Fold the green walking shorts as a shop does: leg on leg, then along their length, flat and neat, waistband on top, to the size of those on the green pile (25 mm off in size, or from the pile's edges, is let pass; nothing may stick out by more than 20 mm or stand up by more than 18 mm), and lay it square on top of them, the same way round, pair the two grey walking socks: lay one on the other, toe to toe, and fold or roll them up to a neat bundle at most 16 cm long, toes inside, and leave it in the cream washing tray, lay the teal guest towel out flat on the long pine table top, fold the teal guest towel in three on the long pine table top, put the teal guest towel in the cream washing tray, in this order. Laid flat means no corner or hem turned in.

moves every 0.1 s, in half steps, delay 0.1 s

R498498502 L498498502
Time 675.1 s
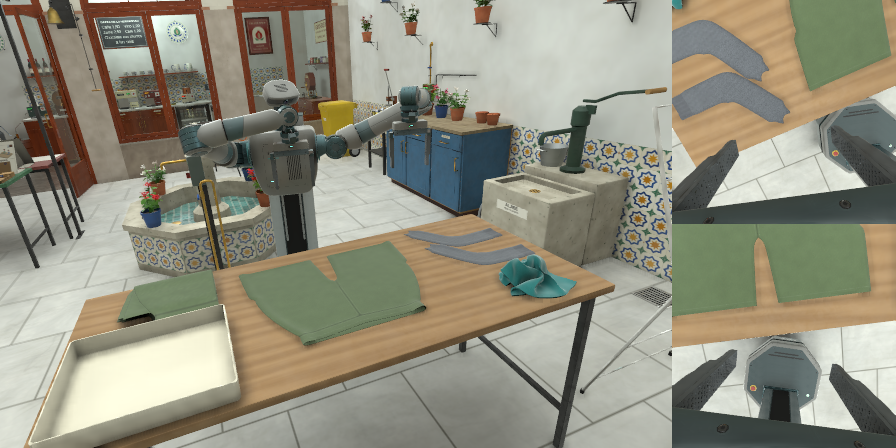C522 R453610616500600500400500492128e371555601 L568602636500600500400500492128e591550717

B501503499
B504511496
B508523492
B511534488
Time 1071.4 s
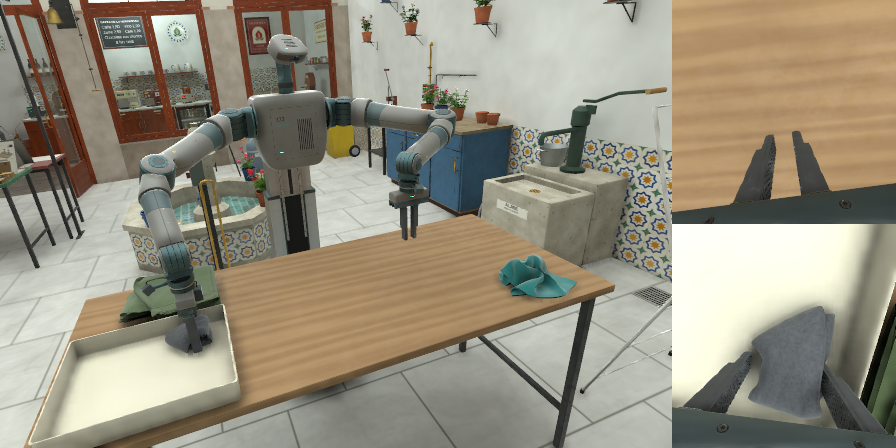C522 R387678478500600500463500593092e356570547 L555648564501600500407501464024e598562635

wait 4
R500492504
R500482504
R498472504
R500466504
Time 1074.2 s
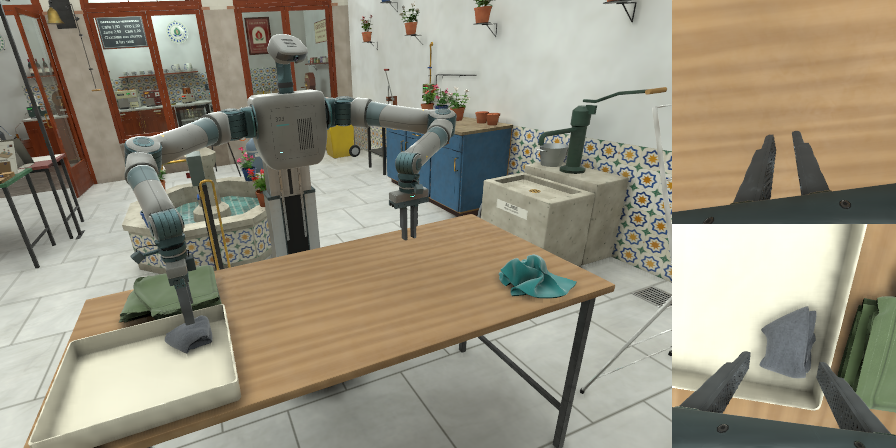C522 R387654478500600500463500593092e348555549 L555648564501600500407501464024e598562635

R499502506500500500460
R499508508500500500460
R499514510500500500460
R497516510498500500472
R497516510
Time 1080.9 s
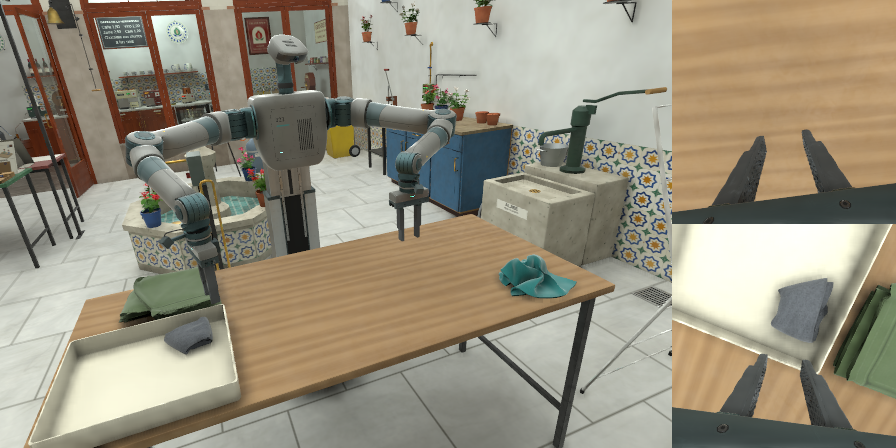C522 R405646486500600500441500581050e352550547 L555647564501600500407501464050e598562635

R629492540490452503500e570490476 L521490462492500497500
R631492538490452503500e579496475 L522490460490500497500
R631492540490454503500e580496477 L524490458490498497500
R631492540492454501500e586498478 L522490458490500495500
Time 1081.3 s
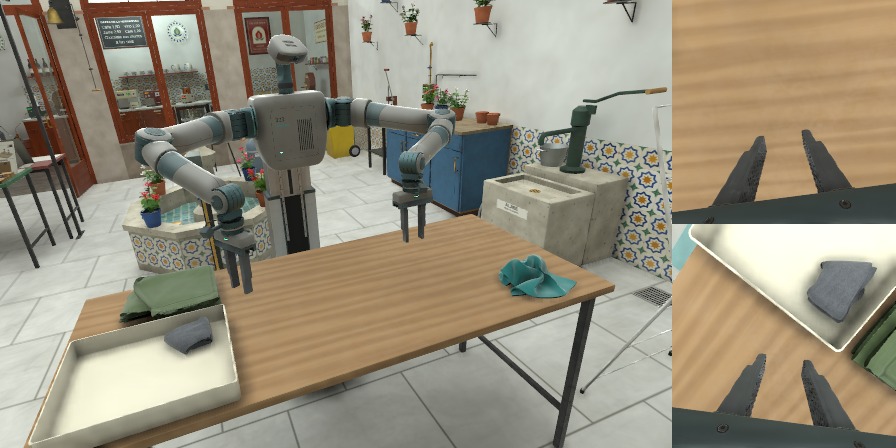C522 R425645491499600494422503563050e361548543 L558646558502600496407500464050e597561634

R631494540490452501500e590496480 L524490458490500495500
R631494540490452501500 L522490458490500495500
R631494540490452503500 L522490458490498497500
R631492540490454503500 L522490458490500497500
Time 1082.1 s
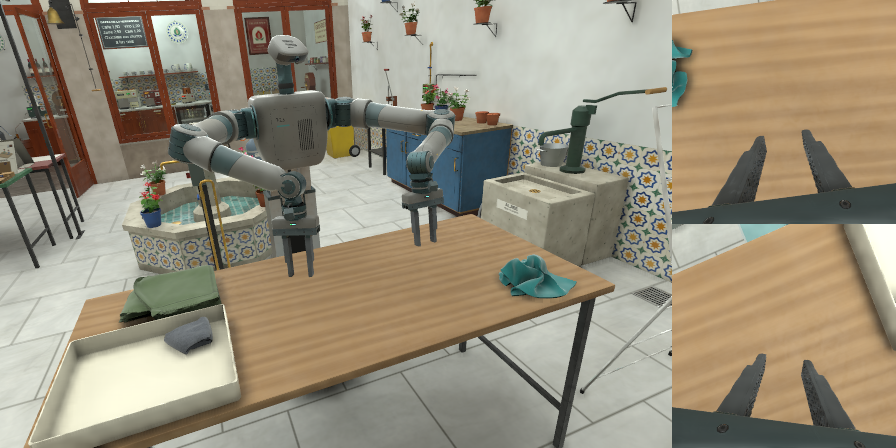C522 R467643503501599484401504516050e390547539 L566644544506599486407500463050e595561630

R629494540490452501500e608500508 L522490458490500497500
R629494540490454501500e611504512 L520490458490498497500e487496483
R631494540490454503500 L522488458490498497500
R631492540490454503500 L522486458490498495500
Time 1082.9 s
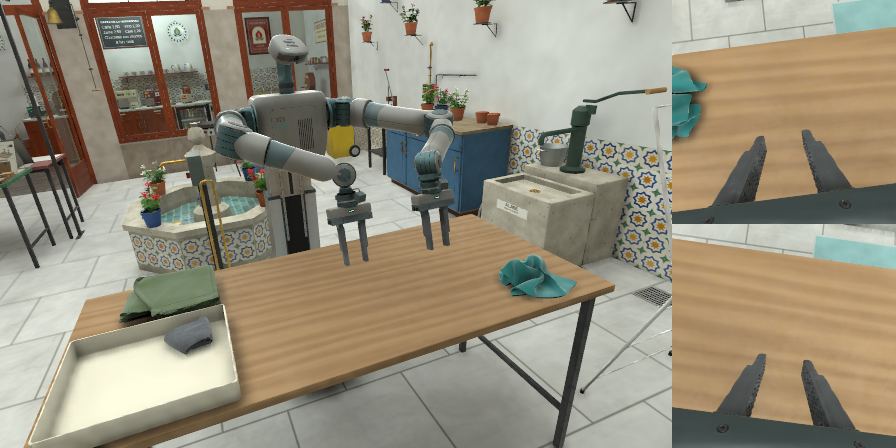C522 R508642514509597476406500465050e422548542 L573642530509597477407500462050e592560626

R502496502498498498500
hold
hold
hold
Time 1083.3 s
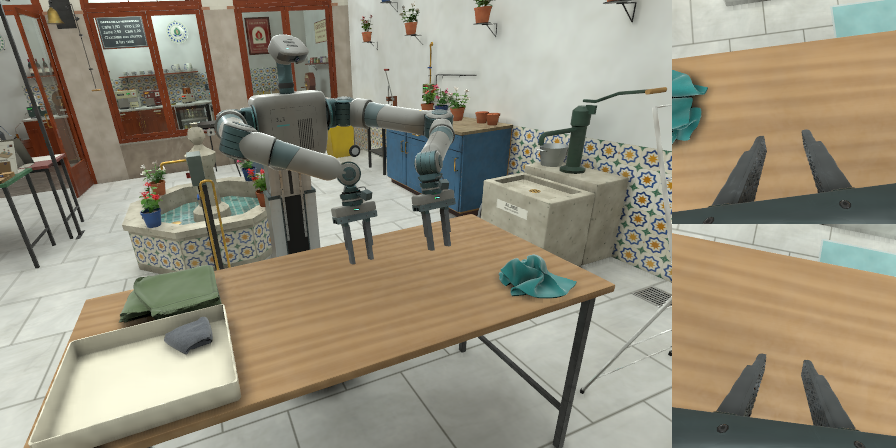C522 R510641515510597476407500462050e424548543 L573641529510597476407500463050e592560626

R498498502
hold
R494498499 L496496502
hold
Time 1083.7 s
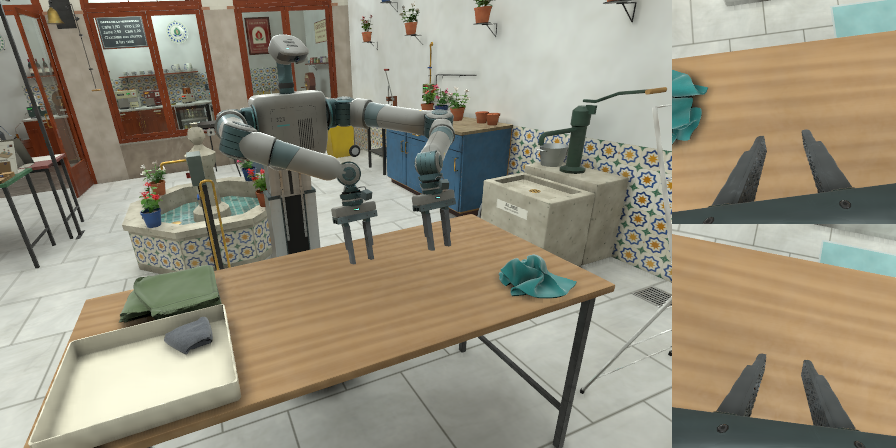C522 R510641515510596476407500462050e424548543 L573641529510597476407500463050e592560626

hold
hold
hold
B501502500
B502508500
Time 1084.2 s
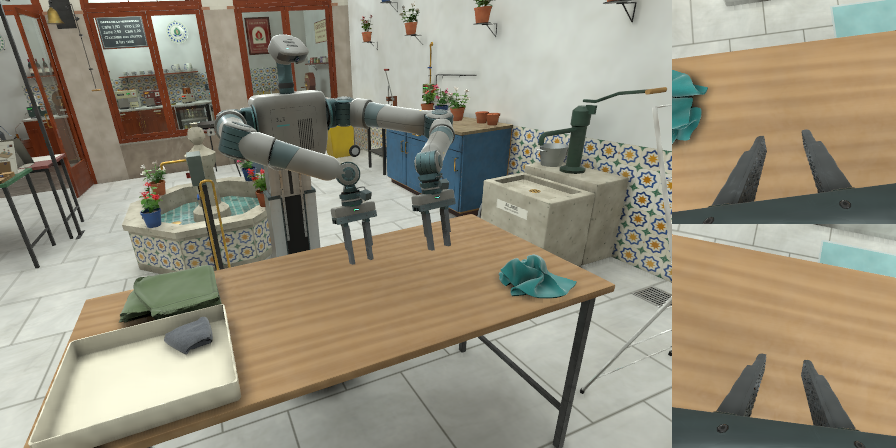C522 R510641515510596476407500463050e423548543 L573641529510597476407500463050e592560626

B505518500
B507528500
B510537500
R506500505 B512545500
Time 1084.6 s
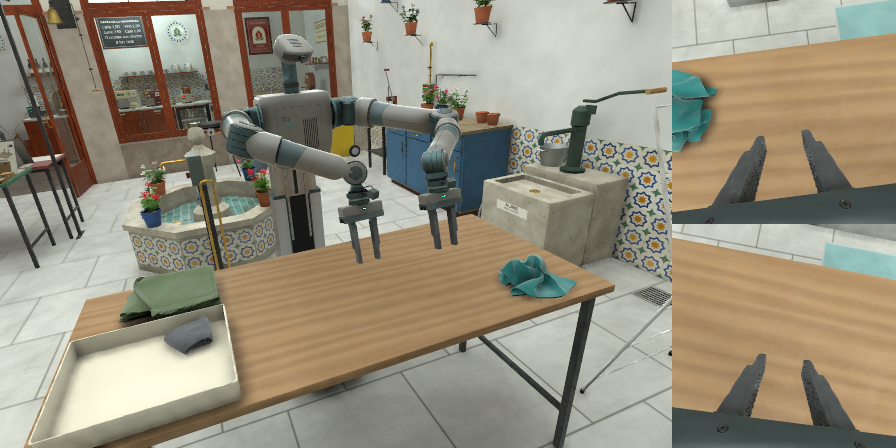C522 R518641515510596476407500463050e430548543 L581641530510597476407501463050e598560626

B514552499
L500498502 B515558499
B517563500
B518566500
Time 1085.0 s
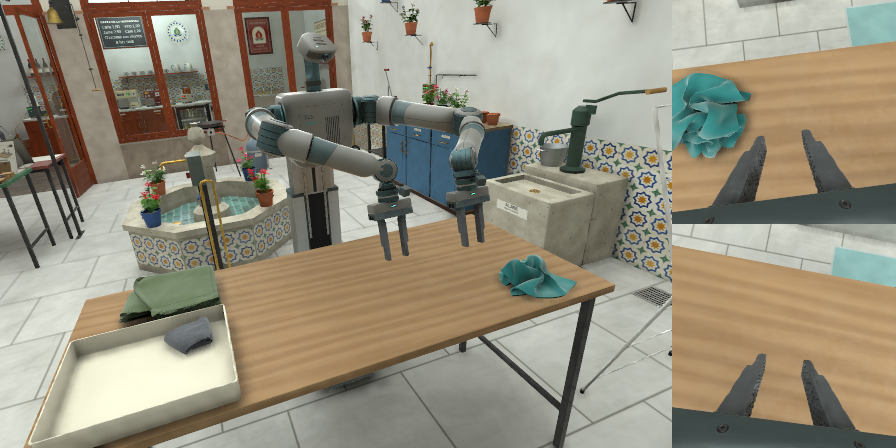C522 R538641518510596476407500463050e451548546 L601641532510597476407500463050e620560629

B519568500
B518570500
B518570500
B518567499
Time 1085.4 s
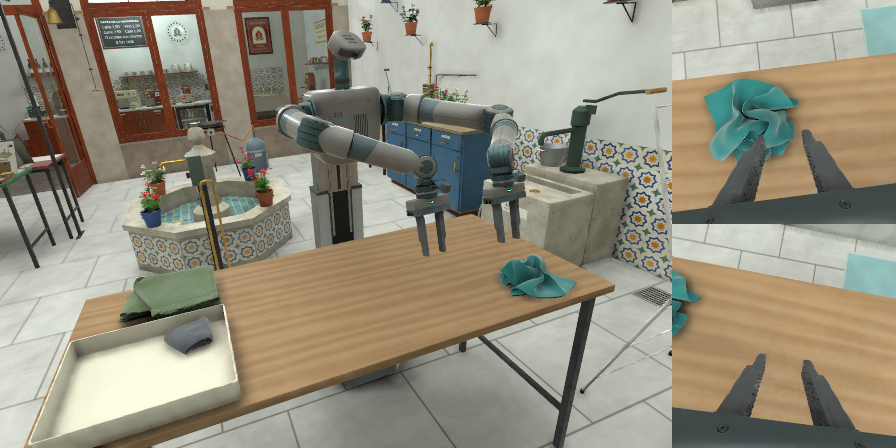C522 R571642521510597476407500463050e480548549 L634641535510597476407500463050e649560632

B518563499
B516559500
B514554500
B512546500
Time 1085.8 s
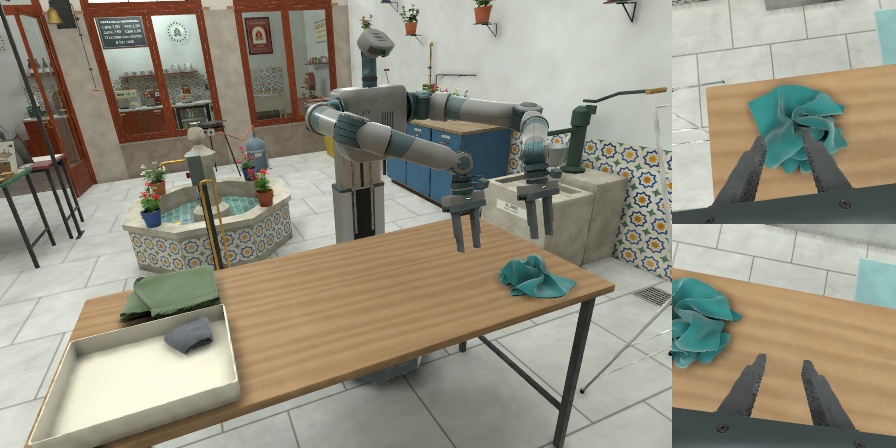C522 R594641523510596476407500463050e507548551 L657641538510597476407500463050e676560634

B510538500
B508529500
B506521500
B503511500
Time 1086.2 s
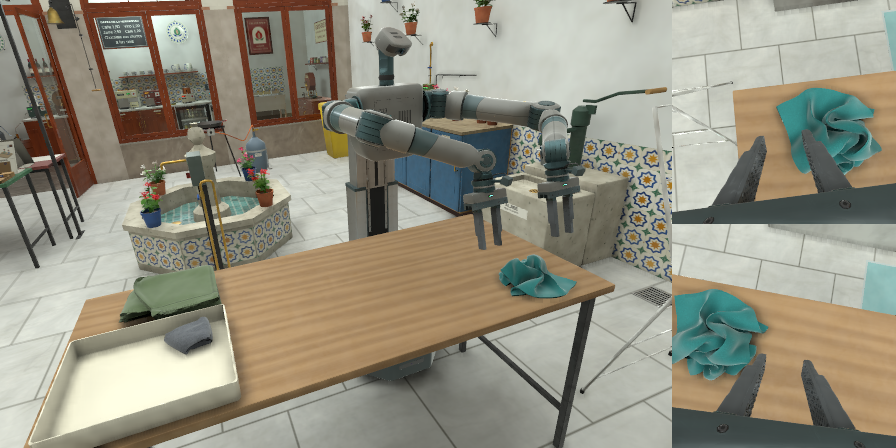C522 R612641525509596476407500463050e524548553 L675641540510597476407500463050e693560636

hold
hold
hold
hold
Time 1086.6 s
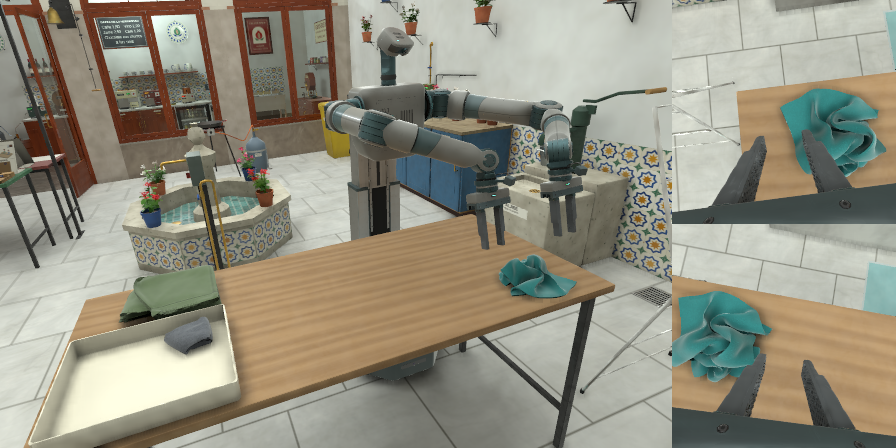C522 R614641525510596476407500463050e527548553 L677641540510597476407500463050e696560636

hold
R503500510502516498490 L518504504500506498490
R504502520505532494500 L532508503500512496500
R506502529509544493500 L548510504502518496500
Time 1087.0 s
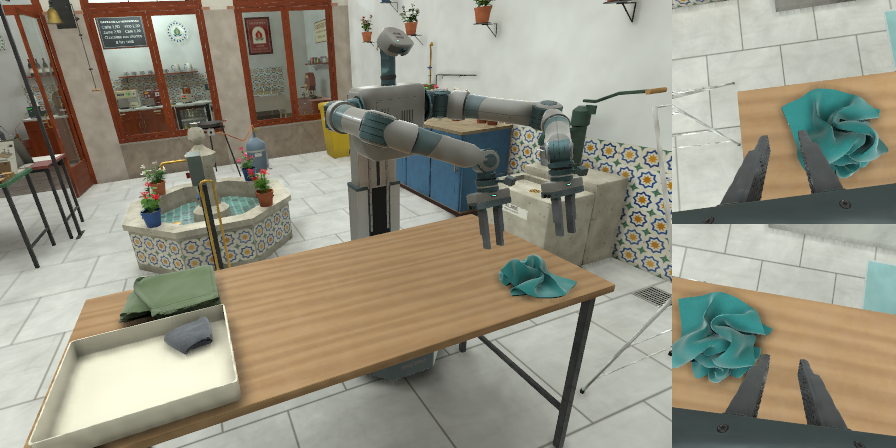C522 R614641526509597476406500466040e528548554 L678642540510597476407501464040e696560636

R509502533509548491500 L554512505502520496500
R509504533509550491500 L556514505503520494500
R509504533509552491500 L556516505501520494500
R509504535509552491500 L556514505501518494500
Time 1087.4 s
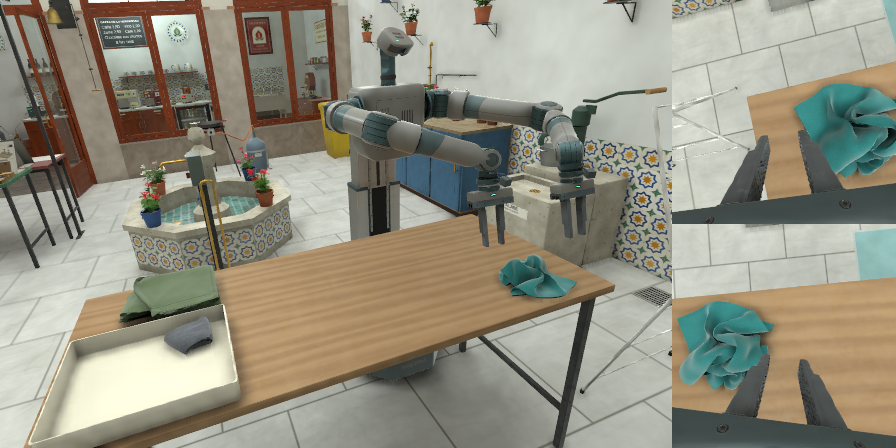C522 R616642531508597478400506492040e530549554 L687644540509597476403503474040e698562638

R511504533509552491500 L556514505501518494500
R511504535509550491500 L556512505503518494500
R511504533509550491500 L556514505503520494500
R511504533509550491500 L556514505503520494500e496506496
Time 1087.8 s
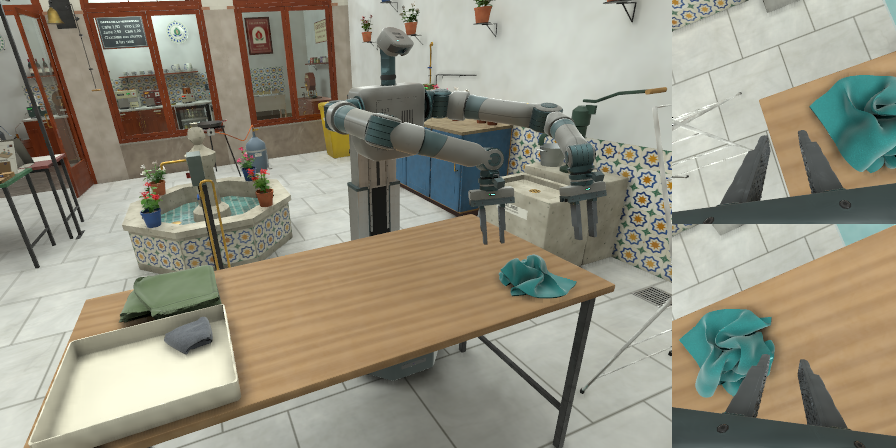C522 R618643536507598481403511521040e532550555 L696647541510597476401506485040e699563640

R511504533509550491500 L554514505503520494500
R519508534509550493500 L544512504501518494500
R527512537507548495500 L532512503500514496500
R535514537506548497500 L524514504500512496500
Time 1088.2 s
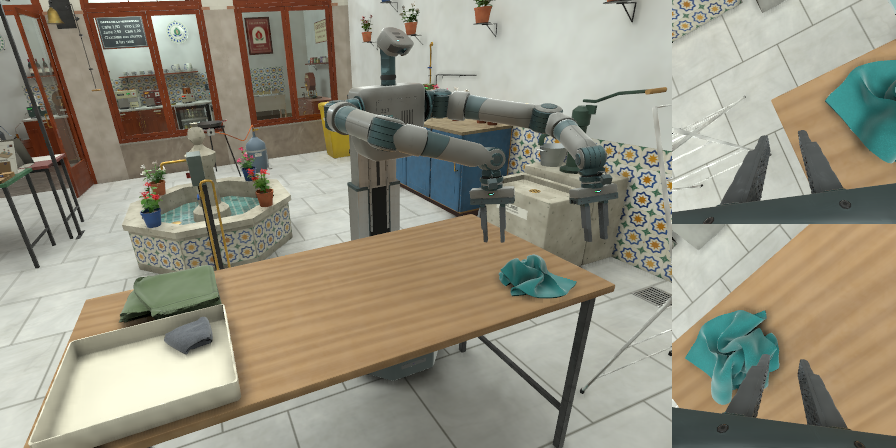C522 R620644540506598483411513544040e534552556 L704649541510597476401509494040e699564641

R539516536504546496500 L520514502500512496500
R541514536504546496500 L518512502500512496500
R541516536503546494500 L516512499500512496500
R539516536503548494500 L516512501500512496500
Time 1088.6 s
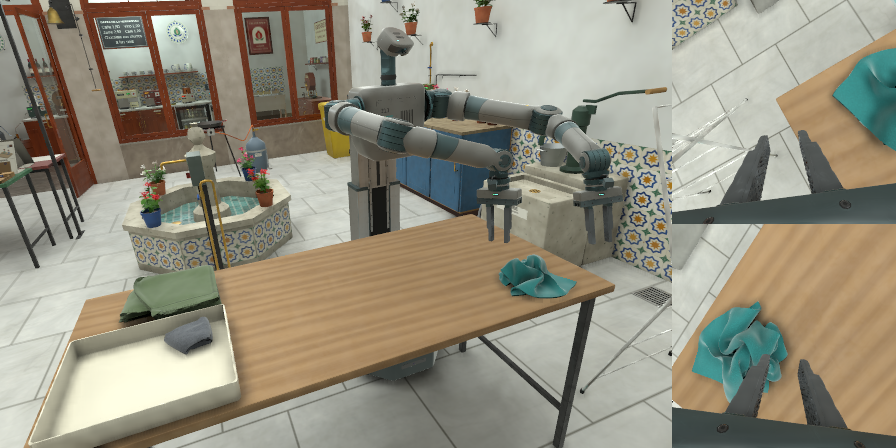C522 R627647546504599485428513568040e542555559 L708652541510597476401510502040e699565641

R539516538503548494500 L516512501502512496500
R539516536504546496500 L516512501502512496500
R541516538504546496500 L518512502502512496500
R541516536504546496500 L518514502500512496500
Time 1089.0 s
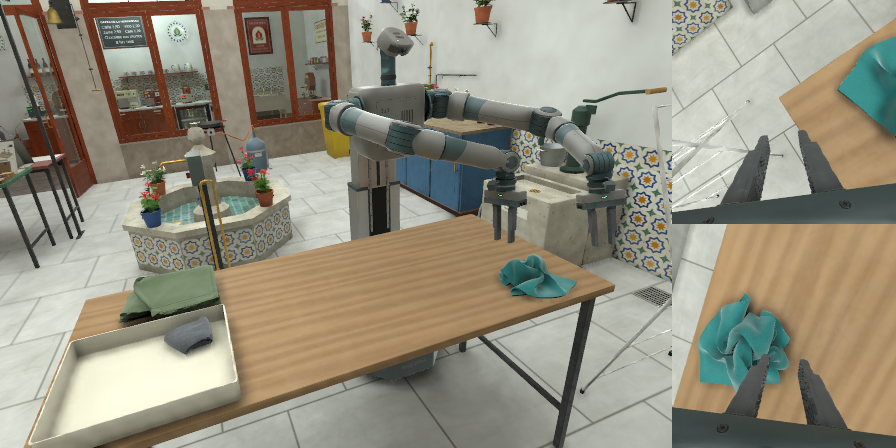C522 R634650552502599486449513585040e549558563 L711654541510597476401512509040e698567640

R539518534504546496500 L518512502500512496500
R542524526504538496500
R543534518504530496500
R543542512502522496500 L500498502
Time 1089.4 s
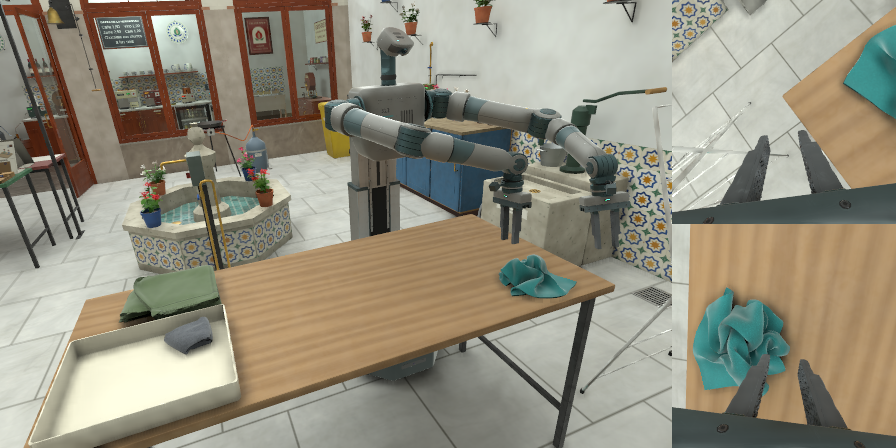C522 R640653556501599488468511594040e557562568 L714657541510597476402514514040e697568639

R543544508502520496500
R544544506502518498500
R542540504502518498500
R530530505502512498500
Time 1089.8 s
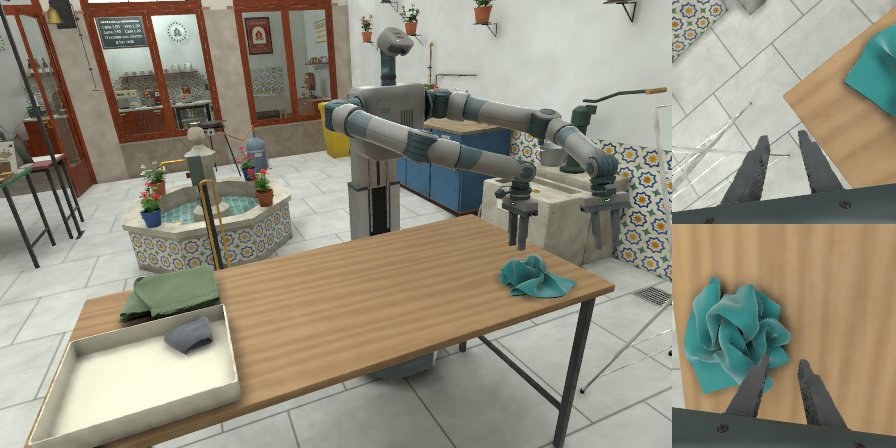C522 R648661557501600491481509598040e565569575 L715657541510597476402514515040e697569639

hold
R504504502
hold
hold
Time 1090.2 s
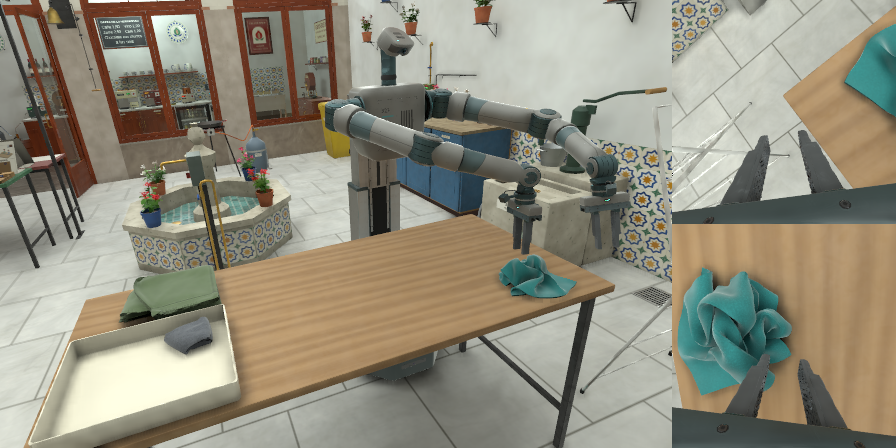C522 R652664558501600492485508599040e571572581 L715657541510597476402514515040e697569639

hold
R500514504503506494500
R499530506505512490500
R499544506507516487500
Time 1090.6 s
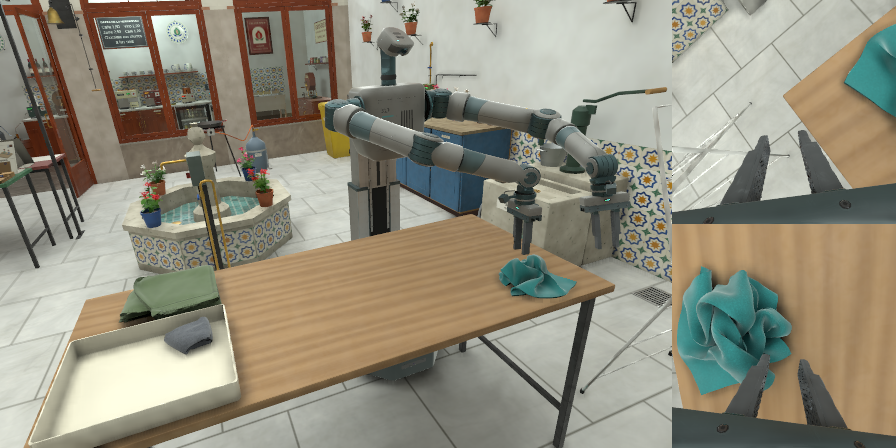C522 R652665558502600492487508599040e571573581 L715657541510597476402514515040e697569639

R499546506507518487500
R500540502
R498532500503508494500
R498528500
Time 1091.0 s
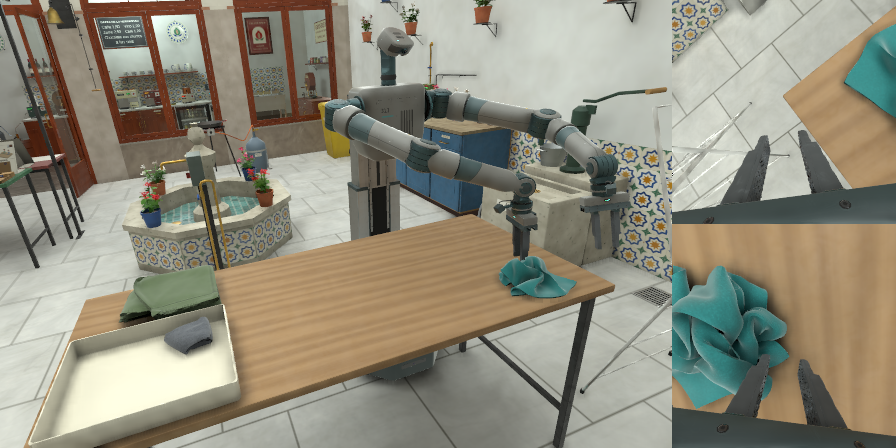C522 R652672558507600495495505600040e568578580 L715657541510597476402514515040e697569639

R498524498
R496520500
R496516500
R496512502
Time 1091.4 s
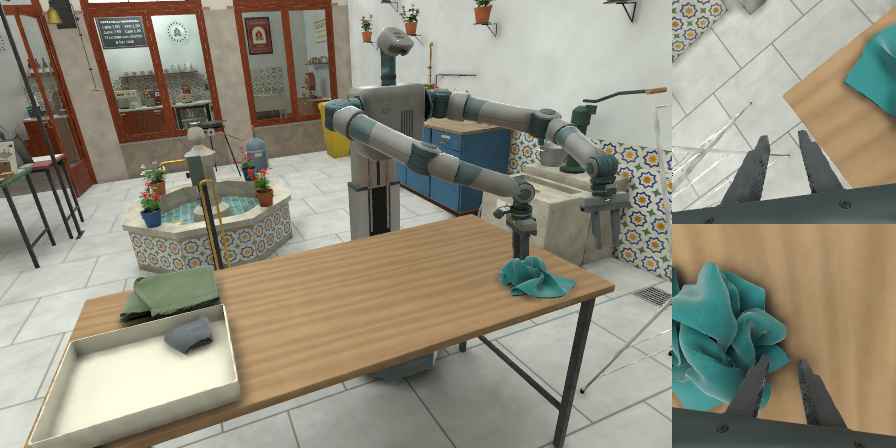C522 R653677558508600495496505600040e569581582 L715657541510597476402514515040e697569639

R498512502
R498512502
R498512502
R496508504
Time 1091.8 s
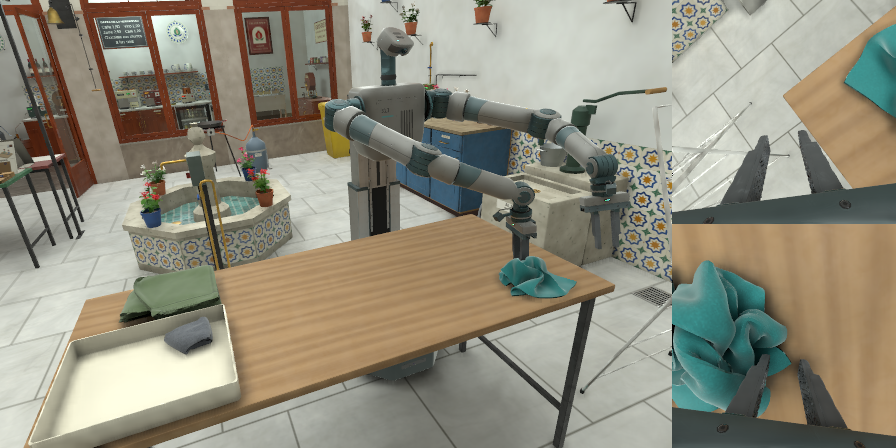C522 R653679558508600495496505600040e570582584 L715657541510597476402514515040e697569639

hold
R496504504500500498500
hold
hold
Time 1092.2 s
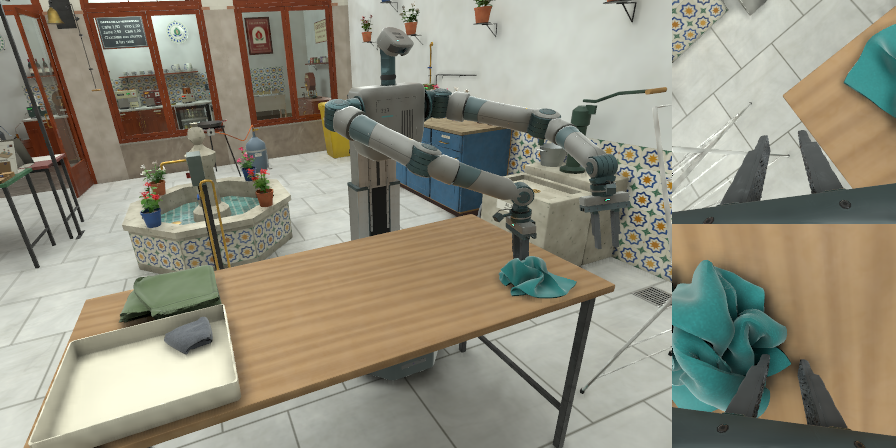C522 R653679558508599494496506600040e570583584 L714657541510597476402514515040e697569639

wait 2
R496504504
R496506504502500500497
R496506502
R496506500502500500495
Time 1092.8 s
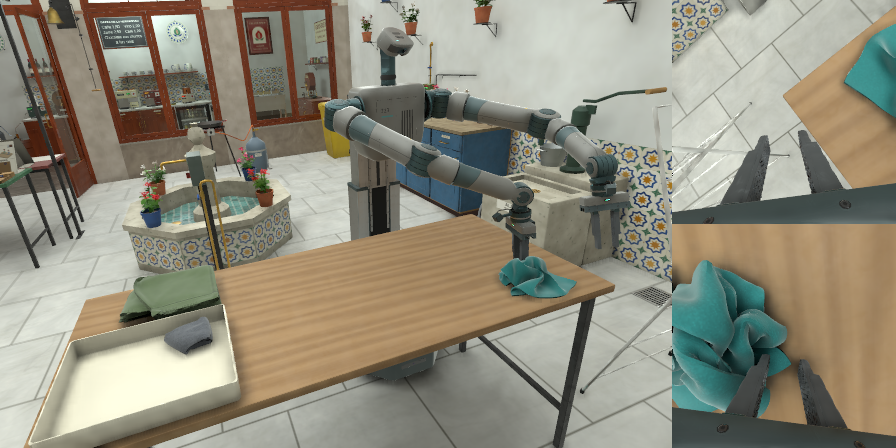C522 R653679558509599494497506600040e570583584 L714657541510597476402514515040e697569639

hold
R494504499502500500497
R494506497
R494506497502500498495
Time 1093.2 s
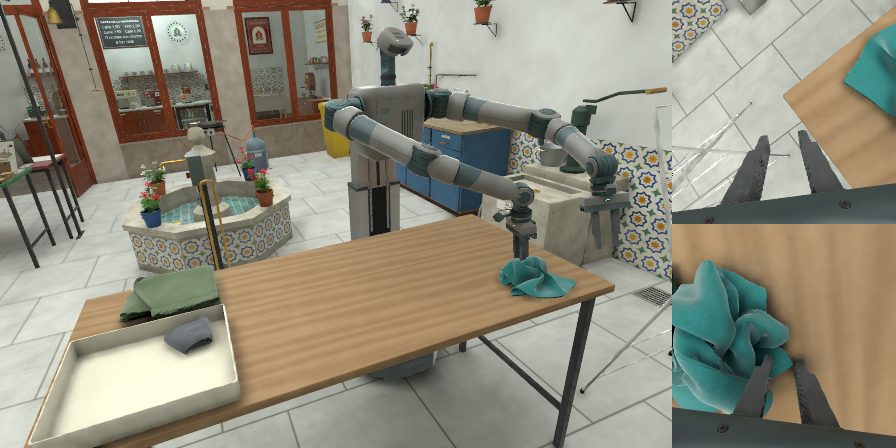C522 R653679557508599494497506600031e570583585 L714657541510597476402514515040e697569639

hold
R494504499502500498497
R494506497
R494506497502500500497
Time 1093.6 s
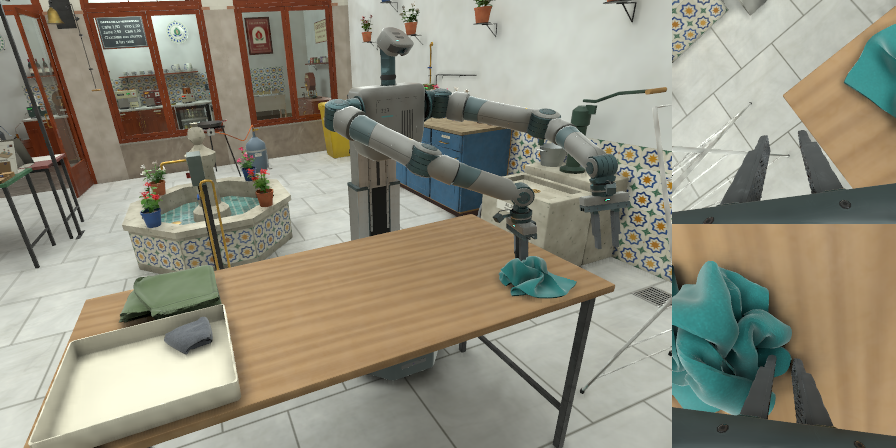C522 R653679556509599494497506600022e570583584 L714657541510597476402514515040e697569639

R494506495
R494506497502500500497
R494506495
R494506497502500500496
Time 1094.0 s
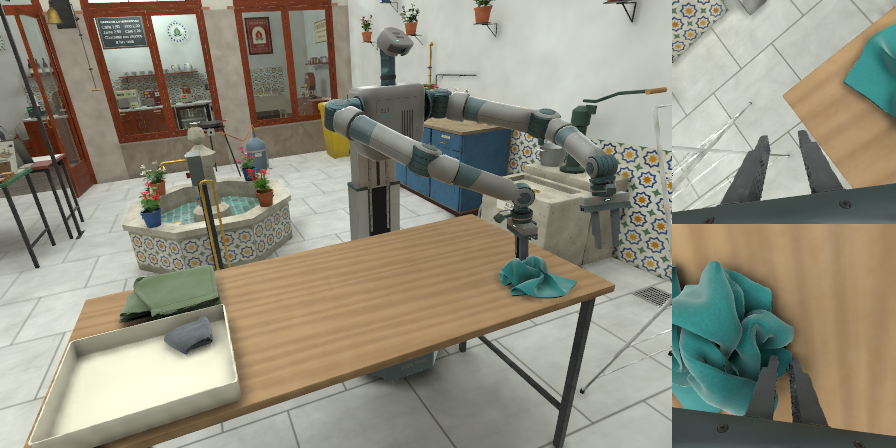C522 R653679555509599495497506600016e571583585 L714657541510597476402514515040e697569639

R494506495
R494506497500500500497
R494506495
R494506495500500500497
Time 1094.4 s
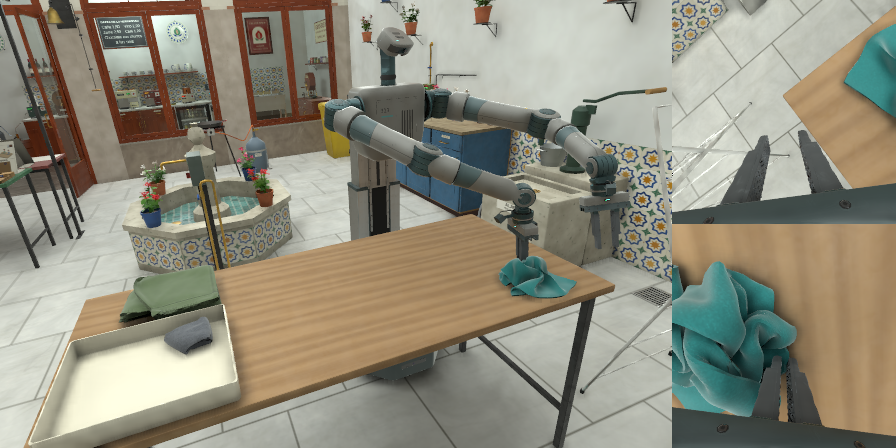C522 R653679555508600495497505600009e572583586 L714657541510597476402514515040e697569639

hold
R494504495
hold
hold
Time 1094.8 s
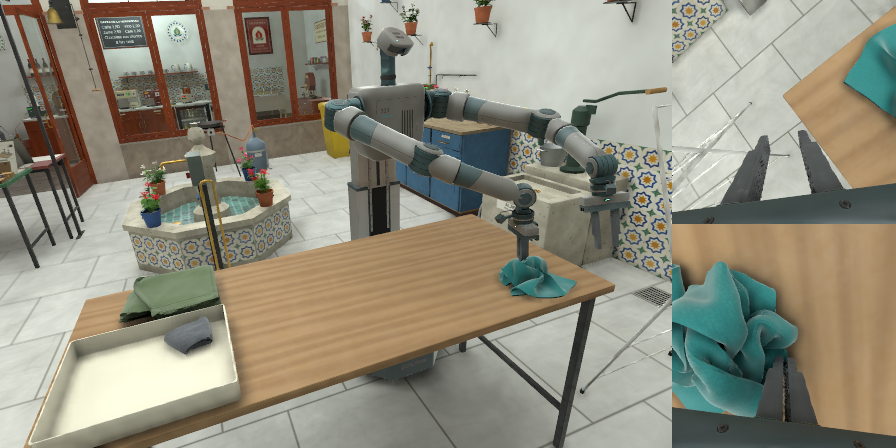C522 R653679554508600495497505600004e573583587 L714657541510597476402514515040e697569639

hold
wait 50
R492500503
R491496509
R489492513
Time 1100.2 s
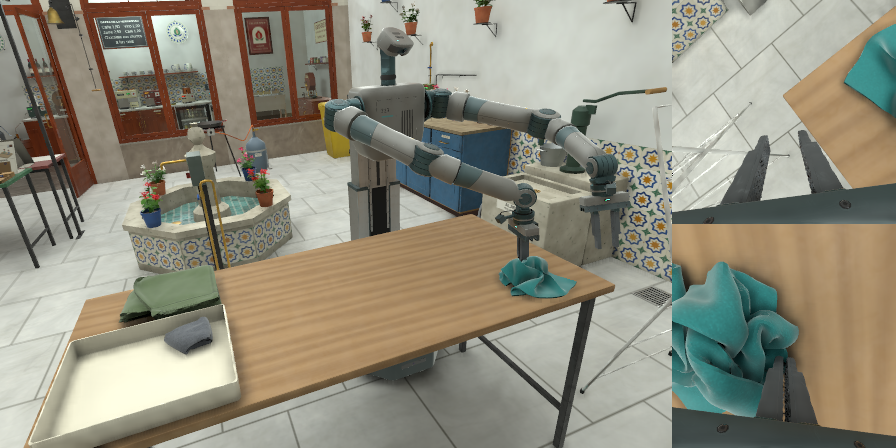C522 R653679554508600495497505600004e573583587 L715657541510597476402514515040e697569639

R488488517
R488484519
R486480521 L496496502
R482478526500500502500 L488496499
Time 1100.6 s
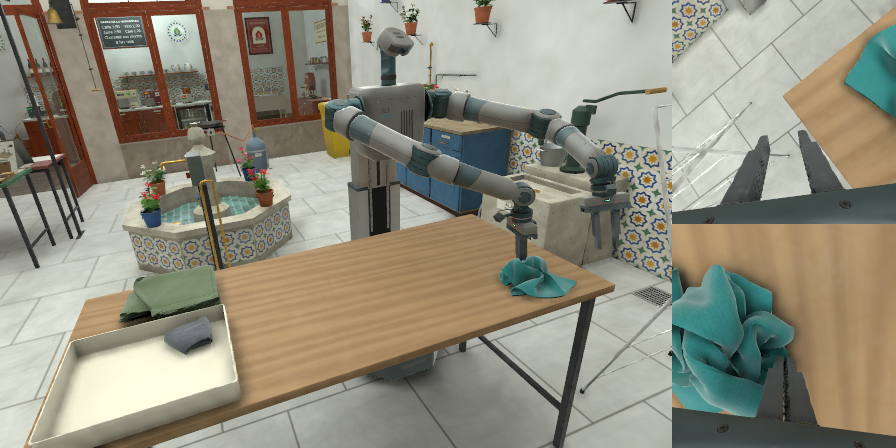C522 R652678556508600495497505600003e569582583 L715657541510597476402514515040e697569639

R475476534498500504500 L478498494
R468476539497500506500 L471498491502500500500
R464476543497500508500 L467498489
R462476543497500508500 L467496489
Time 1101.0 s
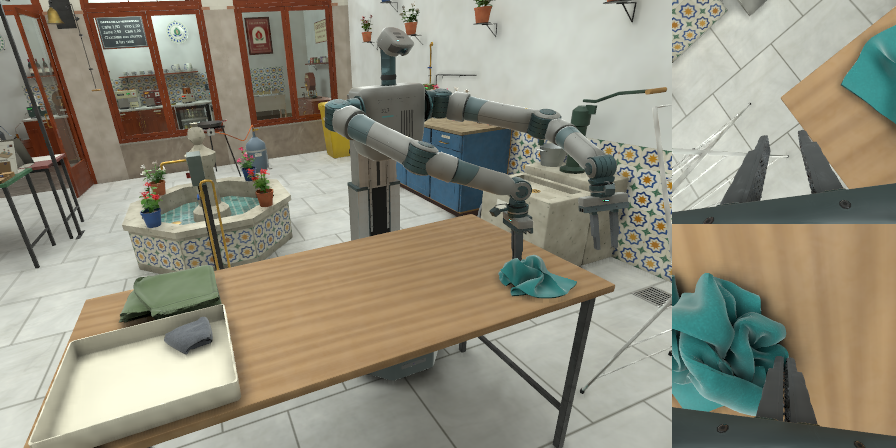C522 R650675560507600494497506600003e565579578 L713657540510597476402514515040e697569639

R464476545497500508500 L467496489
R464478545497500508500e491474485 L469496491502500502500
R466476545497500508500 L467498491
R462478547 L459500488e480500474
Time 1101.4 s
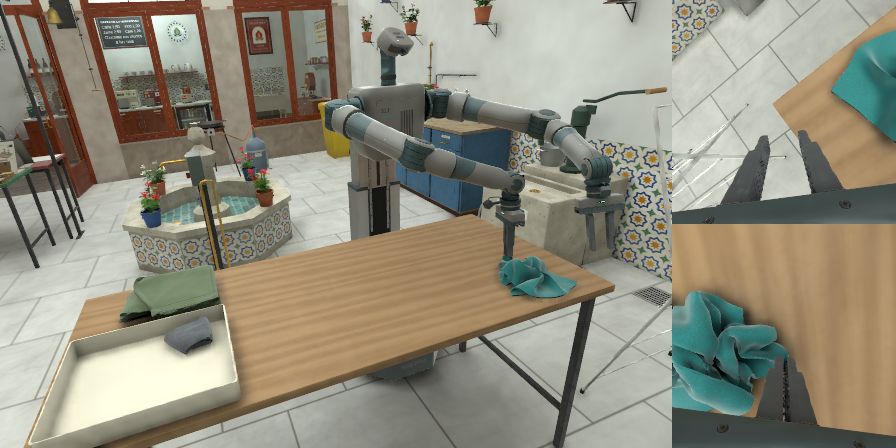C522 R644672567503600492496508600003e562575574 L708657538510597477402513515040e695569636

R460480549500500504500 L449502485
R455484550 L441502483
R453484552 L439504483502500500500
R455484552 L437504482
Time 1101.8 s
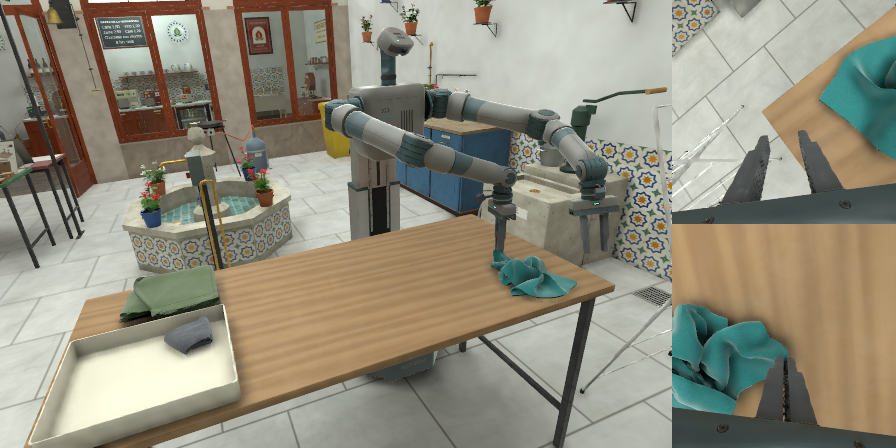C522 R639669574501600491496509599003e559570571 L701657536509597478402513515040e693568634

R455484552 L437506480
R455484552 L437504480
R457484550 L439504483
R469488537 L457502488
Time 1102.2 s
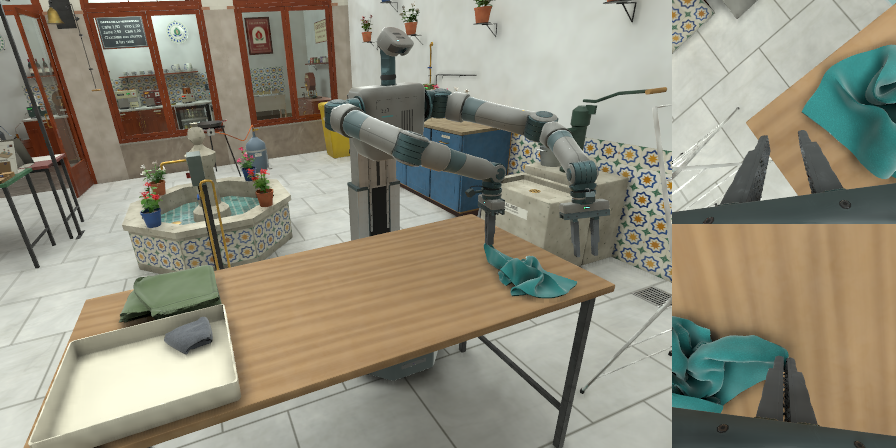C522 R633667581500600491496509599003e555568568 L693658533509597479402512515040e689569629

R480492522 L474500494
R491496509
L496498502
hold
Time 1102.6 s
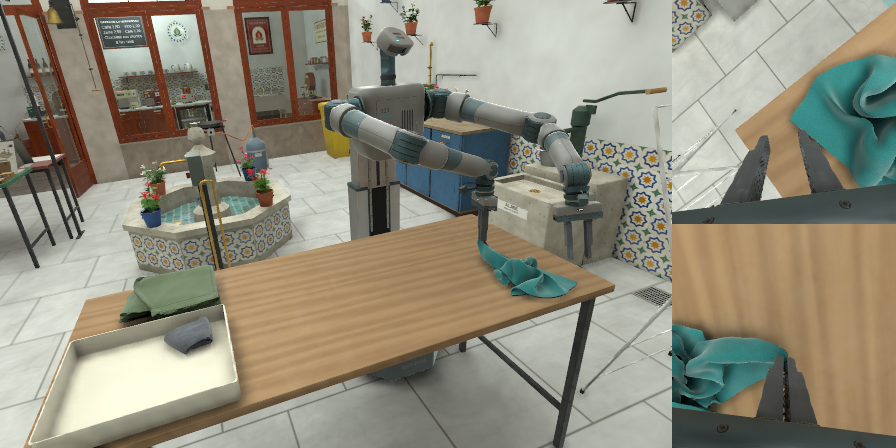C522 R628665587500600491496509600003e553567566 L686659531509597479402512515040e687570627

hold
hold
L493514493501502506500
L487530485503502512500
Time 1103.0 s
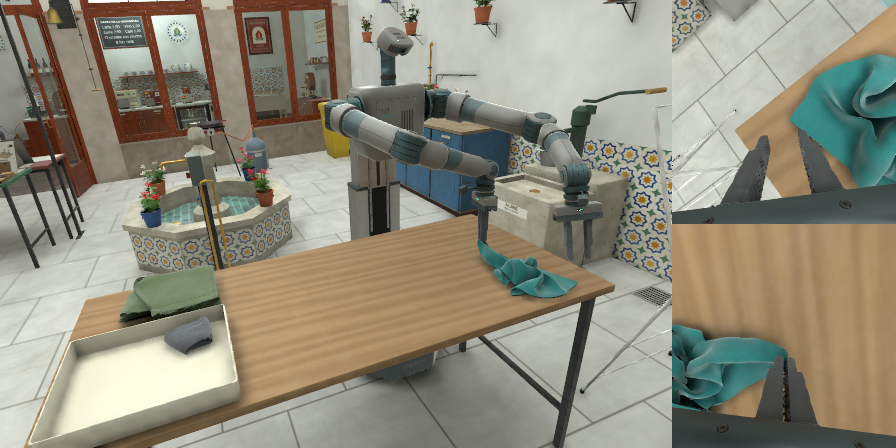C522 R628665587500600491496509600003e553567566 L686659531509597479402512515040e687570628

L482544478505502516500
L480548474504502518500
L480548472502502518500
L480548476502502518500
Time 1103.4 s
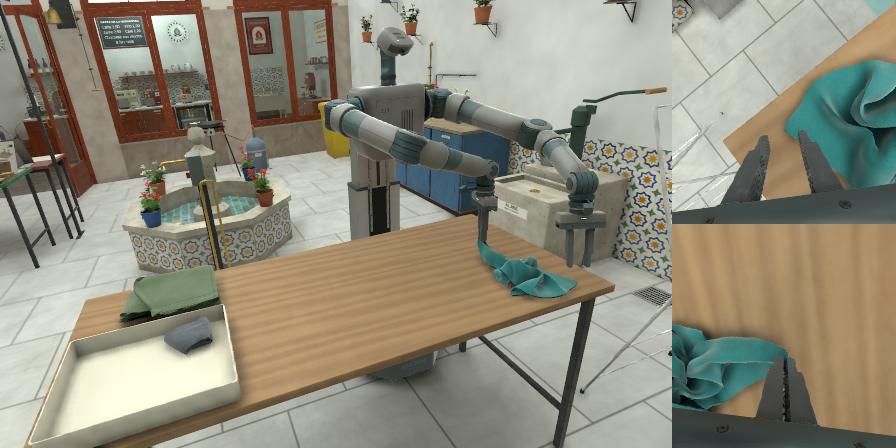C522 R628665587500600491496509600003e553567566 L684666527499598481401503517040e681575623

L485542485
L491538493
L494532499
L496530504
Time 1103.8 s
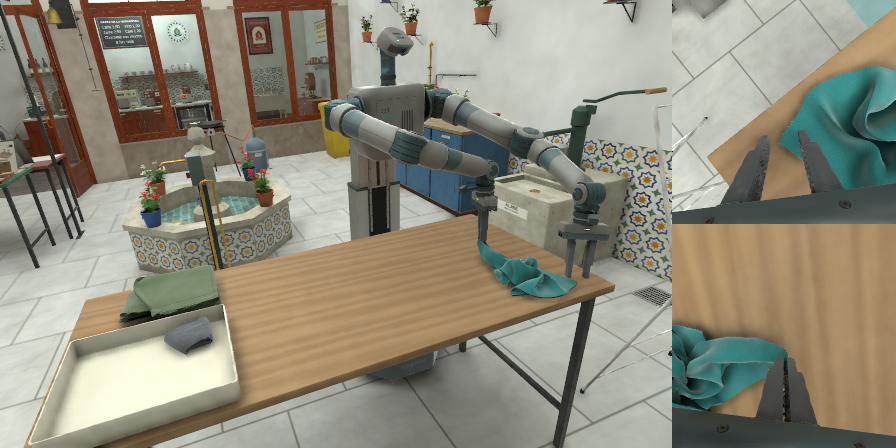C522 R628665587500600491496509600003e553567566 L682673524492598482402496518040e671581617

L498524504
L498518504
L496516502
L496514504
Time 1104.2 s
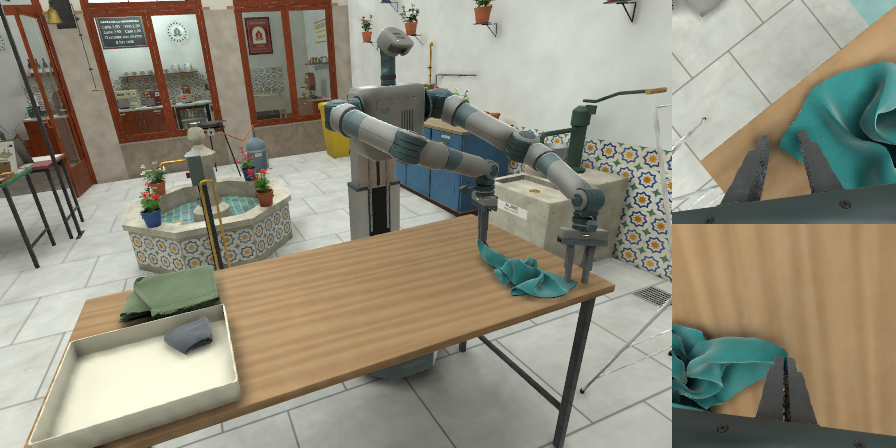C522 R628665587500600491496509600003e554567566 L683678524492598482402496518040e667584615

L495510506
hold
hold
L495504506
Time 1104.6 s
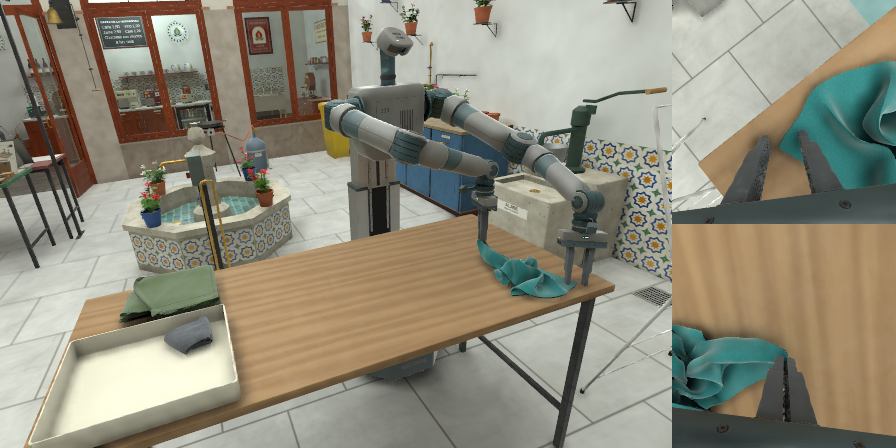C522 R628665587500600491496509600003e554567566 L683679524492598482402496517040e665585614

L495504506500500500497
hold
L493504505500500498496
hold
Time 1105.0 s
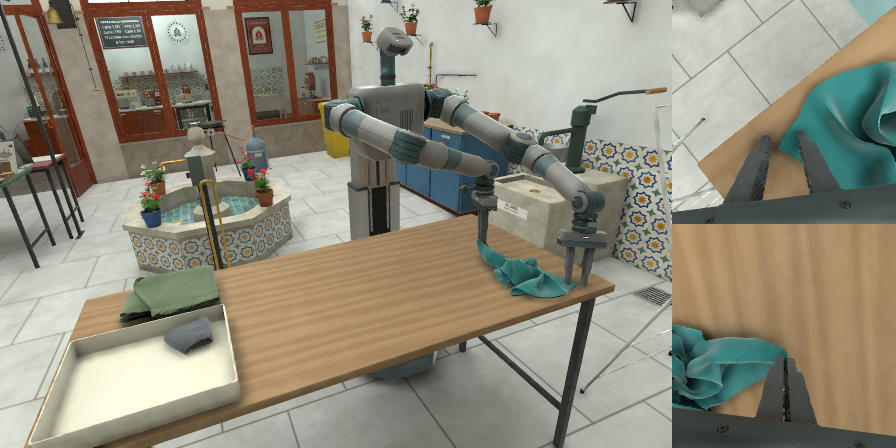C522 R628665587500600491496509600003e554567566 L682679524492598482402495518037e664585614

L493504507500500498497
L491504507
L491504507500500500496
L489504507
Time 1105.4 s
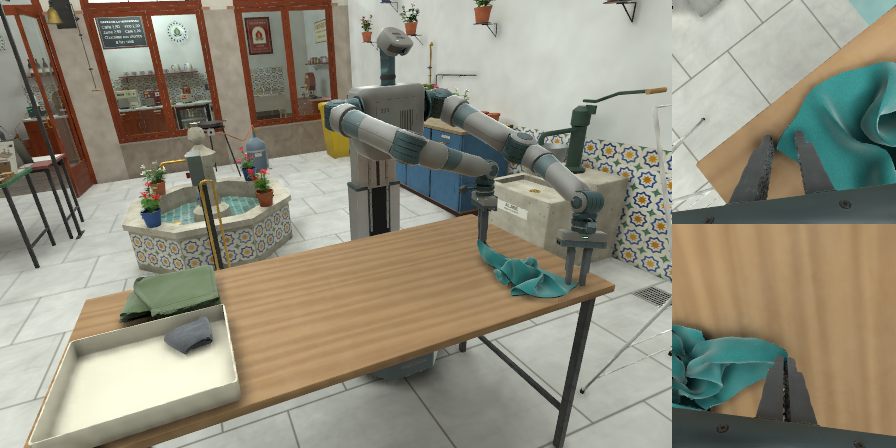C522 R628665587500600491496509600003e554567566 L682679524492598482402495518030e665585614

L491504507500500498497
L489504507
L489504507500500498496
hold
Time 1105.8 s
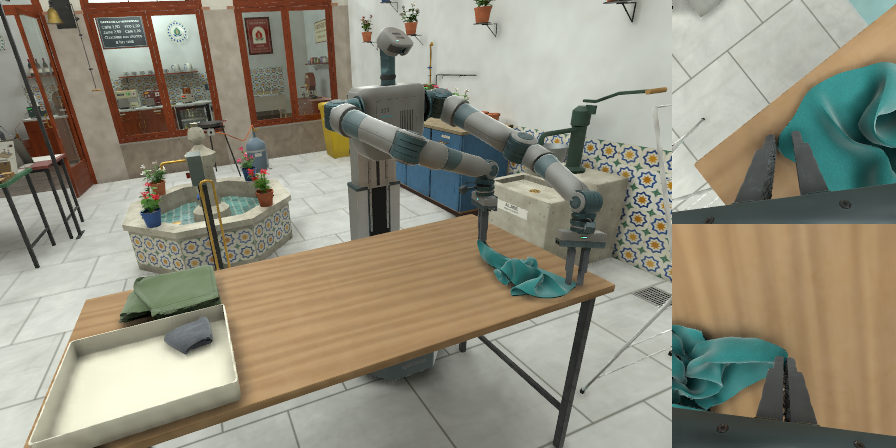C522 R628665587500600491496509600003e554567566 L681679524492598482402496518019e666585615

L489504507500500500497
L489504507
L489504507500500500497
L489504507
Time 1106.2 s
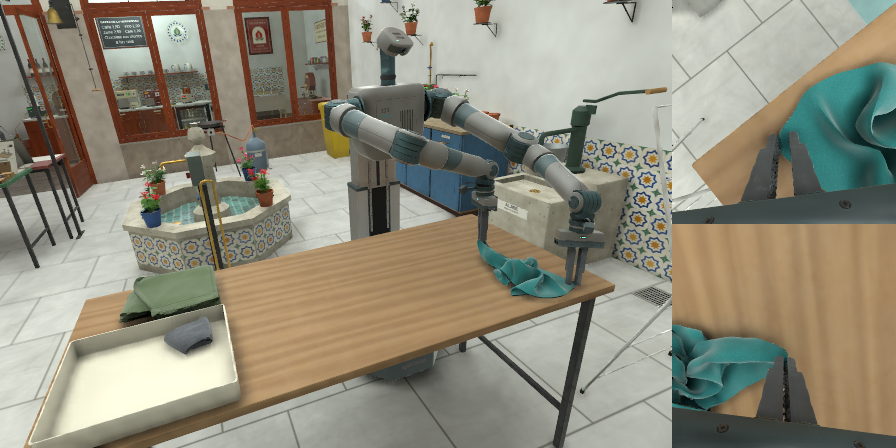C522 R628665587500600491496509600003e554567566 L680679524492598482402495518012e667585615

L489504507500500500497
L489504507
L489504507500500500497
L489504507
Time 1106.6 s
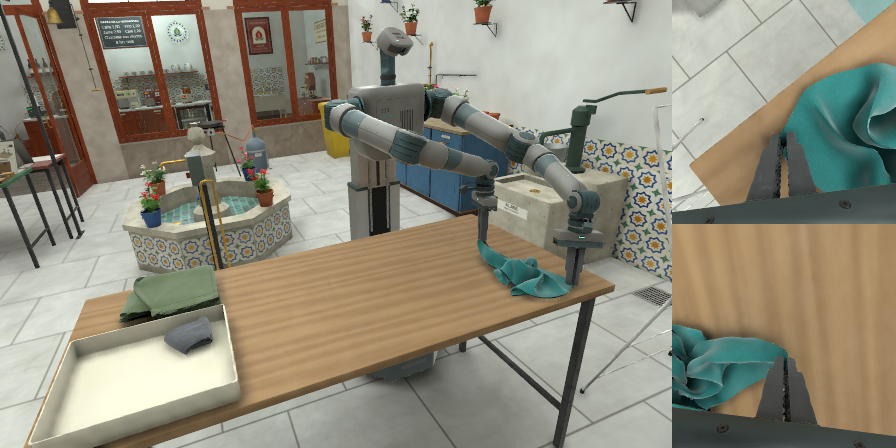C522 R628665587500600491496509600003e554567566 L679679524492598482402495517003e668585616

L489504507
hold
hold
hold
